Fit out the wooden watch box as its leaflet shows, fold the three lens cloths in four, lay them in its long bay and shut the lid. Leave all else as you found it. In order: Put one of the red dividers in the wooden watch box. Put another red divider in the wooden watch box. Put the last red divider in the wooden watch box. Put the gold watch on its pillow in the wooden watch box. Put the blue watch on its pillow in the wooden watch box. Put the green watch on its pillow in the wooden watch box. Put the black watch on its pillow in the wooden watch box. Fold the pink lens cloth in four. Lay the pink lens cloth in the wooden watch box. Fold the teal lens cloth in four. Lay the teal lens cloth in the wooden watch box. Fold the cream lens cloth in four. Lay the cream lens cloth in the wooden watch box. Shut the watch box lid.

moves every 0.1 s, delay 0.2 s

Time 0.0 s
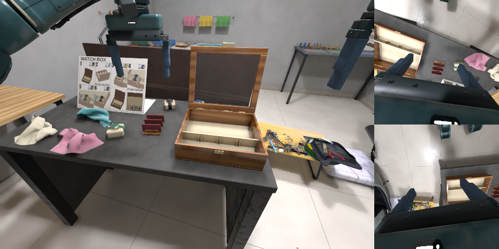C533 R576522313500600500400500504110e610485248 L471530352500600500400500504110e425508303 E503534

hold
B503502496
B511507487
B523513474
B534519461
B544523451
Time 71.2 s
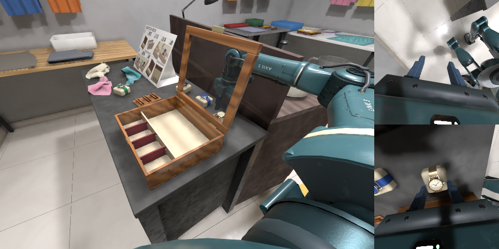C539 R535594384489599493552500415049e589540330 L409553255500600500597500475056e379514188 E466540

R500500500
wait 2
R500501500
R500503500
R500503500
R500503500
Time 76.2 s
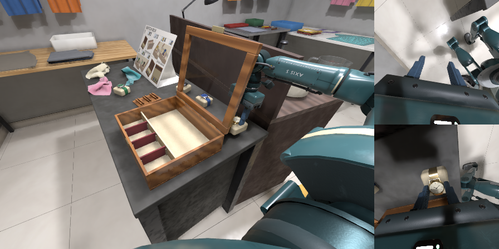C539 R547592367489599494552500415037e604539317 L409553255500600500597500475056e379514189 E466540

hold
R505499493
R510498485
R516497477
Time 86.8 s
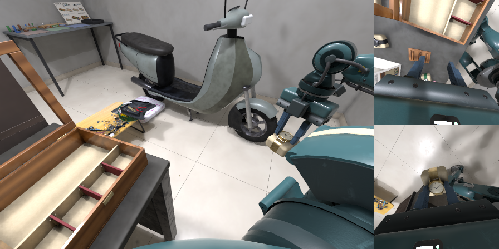C539 R570578331489599494552500415037e622536277 L409553255500600500597500475056e379514189 E466540

hold
hold
hold
E503500
E520502
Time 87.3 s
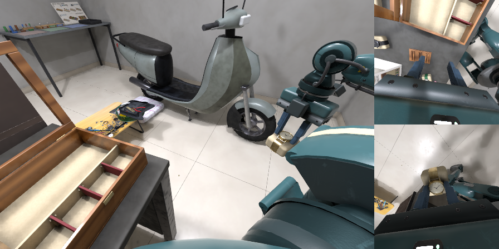C539 R570578331489599493552500415037e622536277 L409553255500600500597500475056e379514189 E466540

E548504
E582506
E613508
E635509
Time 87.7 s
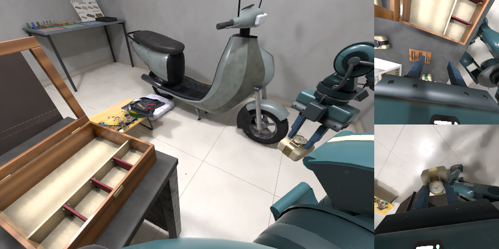C540 R581578323489599495542500409037e627536264 L413553265500600500593500464056e375514202 E472541

E647510
E645510
E631509
E606507
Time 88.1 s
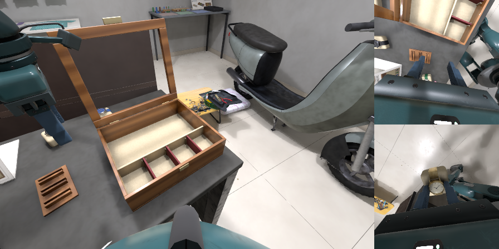C542 R619577266488599502487500401037e626535192 L446552307500600500560500420056e381513275 E504543

E572505
hold
hold
hold
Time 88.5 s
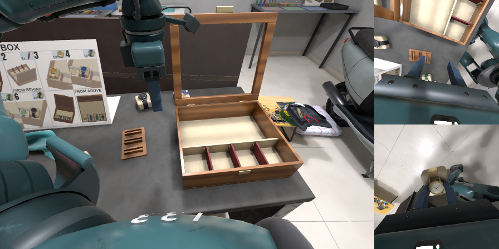C544 R624577213490599507446500416037e598534142 L485552324500600500520500402056e412512322 E530545

hold
hold
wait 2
R497498507500496500500 L497502504500500499500
R494497516500492500500 L493503509
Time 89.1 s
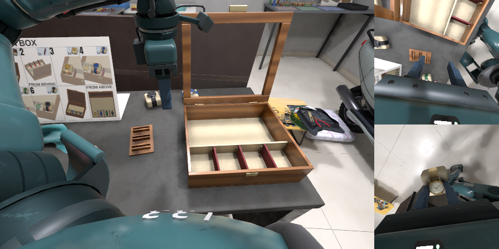C544 R623577209490599507443500418037e595534139 L488551324500600500516500401056e415512325 E532545

R491496525500488500500 L490505514500501498500
R490495530500485500500 L488506517501501497500
R488495532500483500500 L487506519501500497500
R488495532500483500500 L486506519500500497500
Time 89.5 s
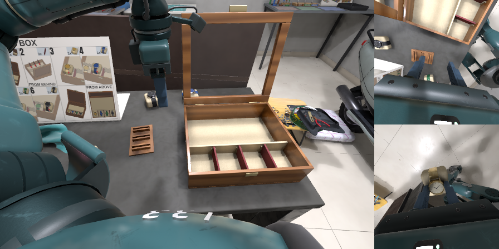C544 R620575216489599506455500411037e600534143 L485553329502600500516500401056e412515324 E532545

R489495532500483500500 L486507519500501497500
R488495533500483500500 L487507518501501497500
R488495533500483500500 L487506518501501497500
R488495533501483500500 L487506519
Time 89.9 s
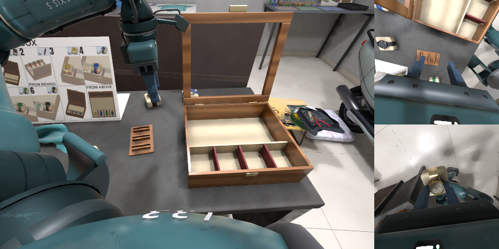C544 R615573230488599502479500402037e612534155 L479556337507600501515500401056e405521321 E532545

R488495532501483500500 L488506519500500497500
R487495532500483500500 L489507519501500497500
R483496531500483500500 L490507520501501497500
R479497530500483500500 L492507520501501498500
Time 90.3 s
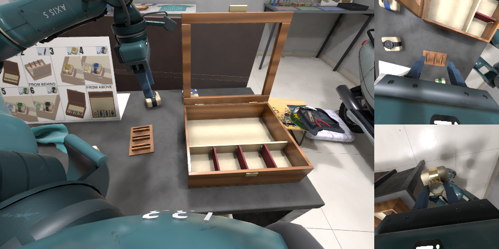C544 R610571244488599499505500400037e623536170 L473559345511599501514500401056e401525318 E532545

R476498529500484500500e511498541 L494508520500500498500e499502499
R474499529501484500500 L496508521500500497500
R473499529501483501500 L497508522501500497500
R472499529500483501500 L498508522501500498503
